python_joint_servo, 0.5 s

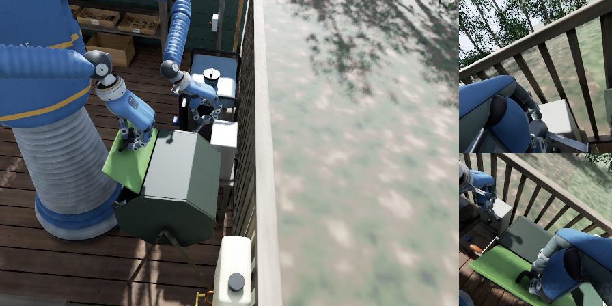R joints 101 4 72 90 89 59 -138, 563 155 507, -24 -23 -94, 66 67 -33, 0, tips 27 62 198, 36 86 199, 8 86 199, -22 89 194. L joints 28 78 114 122 18 83 -54, 486 595 309, 13 4 -99, -42 -90 -9, 42, tips 27 -37 198, 41 -105 199, 11 -105 200, -18 -69 90. Torso joints 421. Camera 1316 -150 1320, -43 50 -75, 67 74 11
right.servo_j([1.763, 0.070, 1.255, 1.569, 1.558, 1.028, -2.406])
right.gripper.move(0.000)
right.move_thumb(0.027, 0.062, 0.198)
right.move_index(0.036, 0.086, 0.199)
right.move_middle(0.008, 0.086, 0.199)
right.move_ring(-0.022, 0.089, 0.194)
left.servo_j([0.494, 1.354, 1.998, 2.124, 0.315, 1.451, -0.950])
left.gripper.move(0.042)
left.move_thumb(0.027, -0.037, 0.198)
left.move_index(0.041, -0.105, 0.199)
left.move_middle(0.011, -0.105, 0.200)
left.move_ring(-0.018, -0.069, 0.090)
torso.move(0.421)

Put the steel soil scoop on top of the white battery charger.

right.servo_j([1.765, 0.068, 1.252, 1.571, 1.553, 1.029, -2.396])
right.move_thumb(0.028, 0.078, 0.193)
right.move_index(0.036, 0.078, 0.196)
right.move_middle(0.008, 0.077, 0.194)
right.move_ring(-0.021, 0.086, 0.193)
left.servo_j([0.638, 1.161, 2.047, 1.694, 0.545, 1.640, -1.261])
left.gripper.move(0.028)
left.move_thumb(0.028, -0.044, 0.197)
left.move_index(0.041, -0.102, 0.199)
left.move_middle(0.011, -0.102, 0.199)
left.move_ring(-0.018, -0.068, 0.090)
